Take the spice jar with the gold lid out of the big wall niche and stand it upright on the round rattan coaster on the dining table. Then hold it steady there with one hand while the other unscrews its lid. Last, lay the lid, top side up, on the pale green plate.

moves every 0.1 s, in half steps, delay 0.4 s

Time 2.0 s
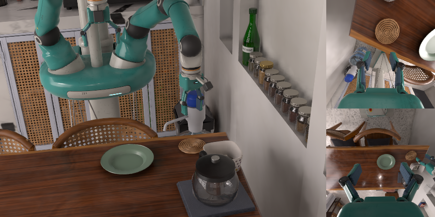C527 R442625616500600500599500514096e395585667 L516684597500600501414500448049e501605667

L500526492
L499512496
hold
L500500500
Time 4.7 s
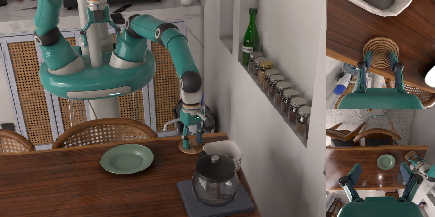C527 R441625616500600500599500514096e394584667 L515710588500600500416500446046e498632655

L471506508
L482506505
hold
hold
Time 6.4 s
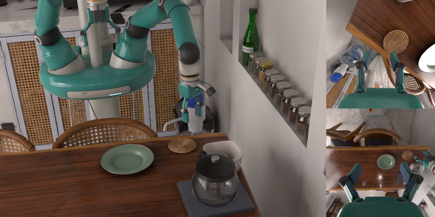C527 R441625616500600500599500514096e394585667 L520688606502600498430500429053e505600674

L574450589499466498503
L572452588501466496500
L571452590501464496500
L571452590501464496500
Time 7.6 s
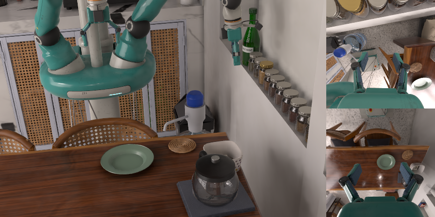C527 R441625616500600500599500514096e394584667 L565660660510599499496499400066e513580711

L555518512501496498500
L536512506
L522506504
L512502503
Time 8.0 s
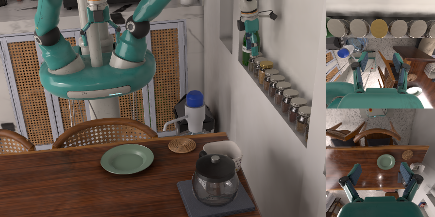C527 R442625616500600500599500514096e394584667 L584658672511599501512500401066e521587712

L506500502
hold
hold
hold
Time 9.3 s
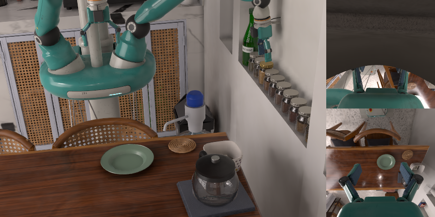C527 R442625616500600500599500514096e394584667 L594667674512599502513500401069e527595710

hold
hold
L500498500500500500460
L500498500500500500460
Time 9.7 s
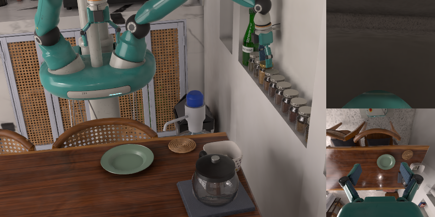C527 R442625616500600500599500514096e394584667 L595672674512599502513500401069e528596709

L500498500500500500460
L499496502500500500460
L499496502500500500460
L499498502500500500490
L499496502500500500490
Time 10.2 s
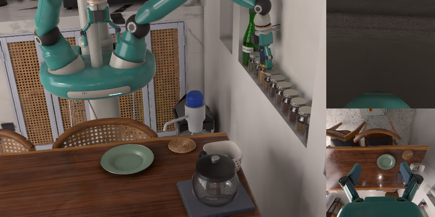C527 R442625616500600500599500514096e394584667 L595672674512599502513500401059e528596709

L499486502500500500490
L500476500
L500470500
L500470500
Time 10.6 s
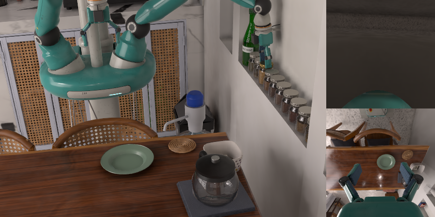C527 R442625616500600500599500514096e394584667 L595672674512599502513500401053e528596709

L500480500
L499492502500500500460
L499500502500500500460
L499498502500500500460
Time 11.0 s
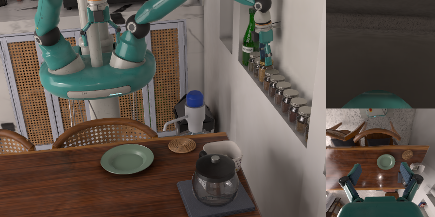C527 R442625616500600500599500514096e394584667 L595668674512599502513500401054e527595710

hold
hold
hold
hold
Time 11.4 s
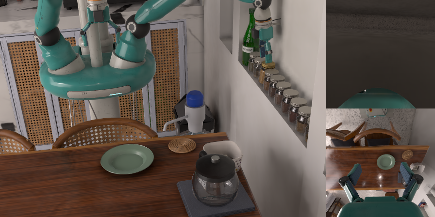C527 R442625616500600500599500514096e394584667 L595666674512599502513500401054e527594710

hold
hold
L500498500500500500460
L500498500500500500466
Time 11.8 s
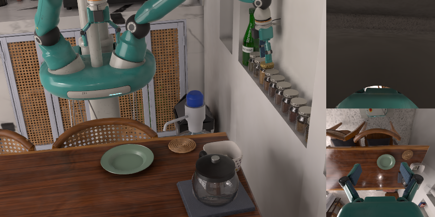C527 R442625616500600500599500514096e394584667 L595666674512599502513500401054e527594710

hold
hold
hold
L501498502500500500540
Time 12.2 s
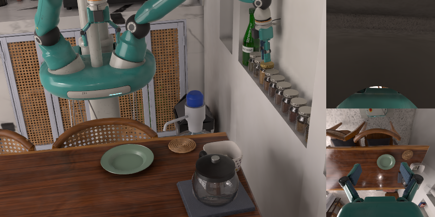C527 R442625616500600500599500514096e394584667 L595666674512599502513500401012e527594709

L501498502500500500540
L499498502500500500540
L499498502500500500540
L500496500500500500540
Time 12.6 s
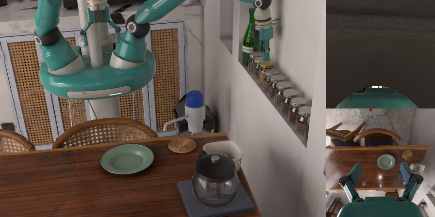C527 R442625616500600500599500514096e394584667 L595666674512599502513500401000e527594709

L500496500500500500540
L500498500500500500540
L499498502500500500540
L499498502500500500540
L499498502500500500540
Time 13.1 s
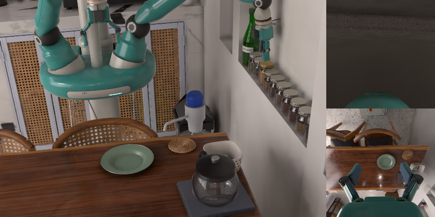C527 R442625616500600500599500514096e394584667 L595666674512599502513500401000e527595710

L500498500500500500532
hold
hold
hold
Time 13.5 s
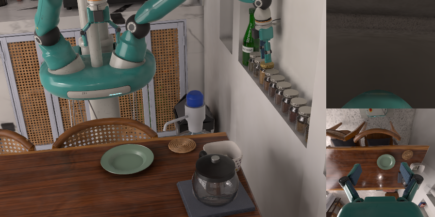C527 R442625616500600500599500514096e394584667 L595666674512599502513500401051e527595709

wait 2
L501502502
L502508501
L502516501
L502520501
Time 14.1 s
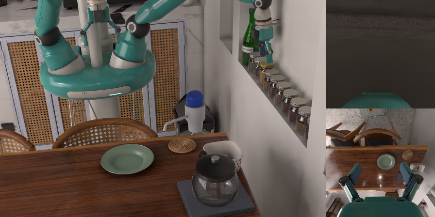C527 R442625616500600500599500514096e394584667 L595667674512599502513500401069e527595709

L499518502
L499512502
hold
L500500500
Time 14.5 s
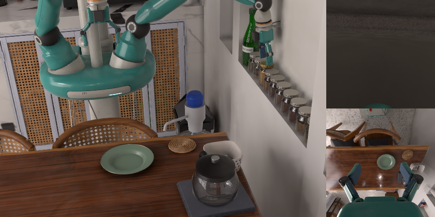C527 R442625616500600500599500514096e394584667 L595670674512599502513500401069e528596709

L500498500498500499460
L500498500498500499460
L499496502500500500460
hold
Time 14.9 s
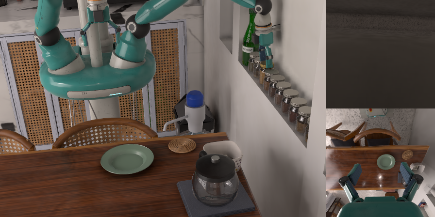C527 R442625616500600500599500514096e394584667 L595672674512599502513500401069e528596709

L500498500500500500460
L500498500500500500460
L500498500500500500490
L500498500500500500490
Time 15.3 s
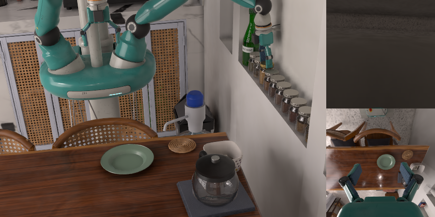C527 R442625616500600500599500514096e394584667 L595672674512599502513500401058e528596709

L500496500500500500490
L499488502
L499476502
L499468502
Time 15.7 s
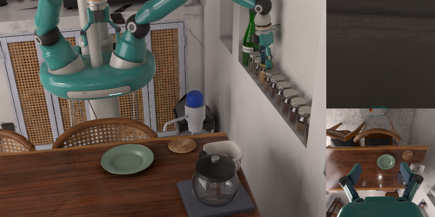C527 R442625616500600500599500514096e394584667 L595672674512599502513500401052e528596709

L500470500
L500482500
hold
L499496502
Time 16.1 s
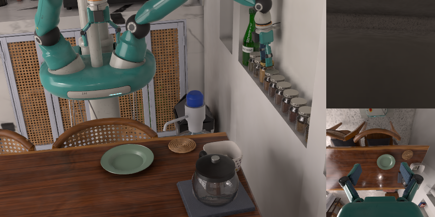C527 R442625616500600500599500514096e394584667 L595668674512599502513500401052e528595709

hold
R501498502
R505506504501504498500 L489496501
R511516505504508495500 L475496499
R515526506505514491500 L454496495
R521536508506518487500 L434494491500504500500
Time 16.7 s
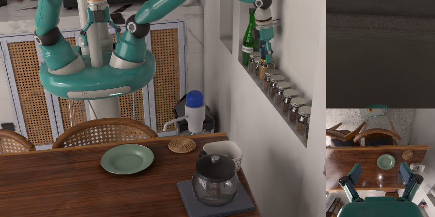C527 R442625616500600500599500514096e394584667 L595666674512599502513500401052e527595709

R530550511510524482500 L413494484500522500500
R540564512513530479500 L400494479499546502500
R549574510514536475500 L407496462499568502500
R554576508517540472500 L423500444499580502500
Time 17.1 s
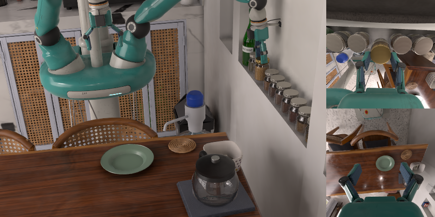C527 R445631617506600503600494504096e393584667 L586666673513599502512500401052e522588711

R555574504519540472500 L436504433499586502500
R556570502519540472497 L444506429500588500500
R554566499517540470500 L446504430500588500500
R553564497519538470500 L443504431500588500500
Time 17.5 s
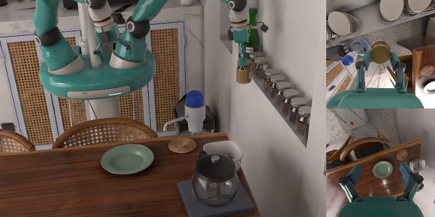C527 R453644619522597509596480482096e391584666 L569666667512599497476500403052e515581714

R553562491519538470500 L444504429500588500500
R552558486519536470500 L444504429499588502500
R549554483521536471500 L444506429499588502500
R547552481522536469500 L443504431498588499500
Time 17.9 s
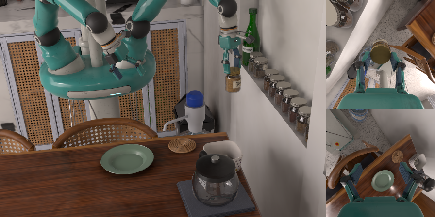C527 R467661619546588513579466449093e391589661 L555668650507599490417501444052e512581708

R544550478522536469500 L443504431498588499500
R541548475522534467497 L446504430500588500500
R540546470522532467500 L445504432500588500500
R537544467522532467500 L445504432498588499500
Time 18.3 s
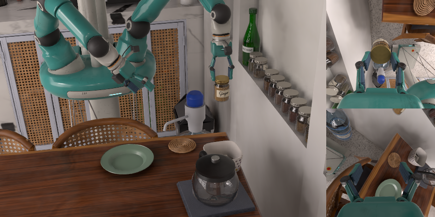C527 R476672616564576511558462428093e392595656 L545670636500599488400500497052e512583702

R531540465523532465500 L443504431498588501500
R527538464523530463500 L443504431499588502500
R523536459523528463500 L445508432500588500500
R519534458523528463500 L445512432498588499500
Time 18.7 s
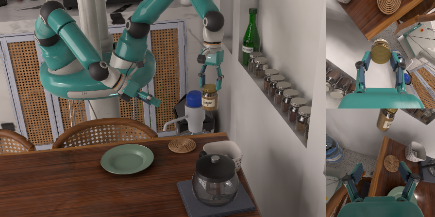C527 R485683610581558505529466411090e395605650 L533671621493599491419500558052e511589691

R513532458522526463500 L445520433498586499500
R509528461519522464500 L448526437498584499500
R503522468515518469500 L454530443500574500500
R501516475512514474497 L462528451500560500500
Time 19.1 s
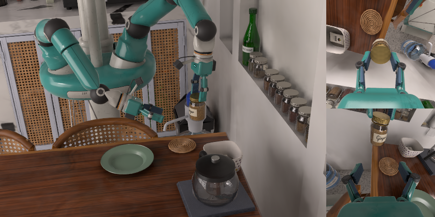C527 R491693601594534493499482402090e398624643 L520674604488599498479500598052e505601673

R499510483508510481497 L474520467498542499500
R498506491505506489500 L485508481498526499500
R499502498502502494497 L493500494
R500498500
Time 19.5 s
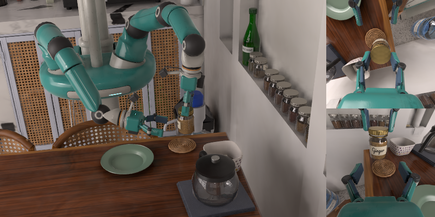C527 R492698594598514483483497401090e399639640 L510681592488599505532499595052e497619658

hold
hold
hold
hold
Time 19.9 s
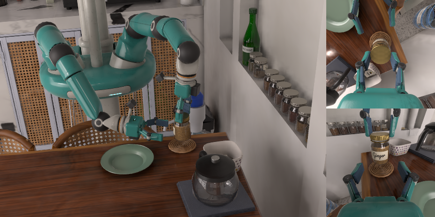C527 R492700593598509481481500402087e399643640 L508683589489599505543500590052e494625655

hold
hold
R499494502 L499496502500502500500
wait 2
R501496504
hold
R501496502
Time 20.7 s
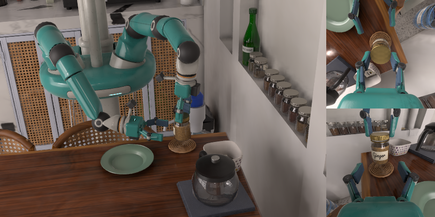C527 R492699593598509481481500402087e399643640 L508682589489599505543500590052e494625655

R506498500 L499504502500504500500
R517500499500500500497 L499514502500510500500
R530504496 L501522502500516500500
R543506494 L501524502500520500500
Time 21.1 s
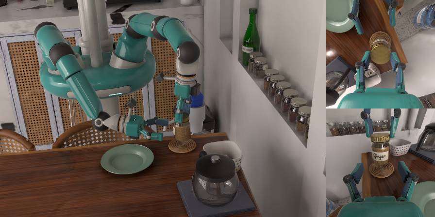C527 R492699593598509481481500402087e399643640 L508683589489599506544500590052e494625655

R548508493500502500496 L499522502500518500500
R546506493 L499518502500514500500
R537504494 L499508502
R524502497500500500500
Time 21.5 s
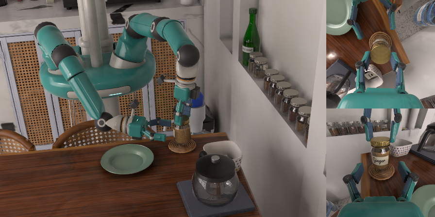C527 R495700592598509481481500402087e402645641 L508686589490599506550500587052e494627655

R511500499
L499500502500500500500
hold
hold
